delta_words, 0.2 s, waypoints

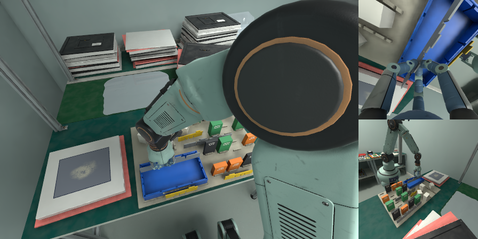R -62 586 286, 2 100 6, 27 5 -96, 0, tips 0 -9 147, 6 5 146, -6 5 146. Base. Camera 1437, 0 75 66, 100 0 0

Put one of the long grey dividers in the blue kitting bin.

R right 0 close 1t501513493i489491492m511491493 B500500500
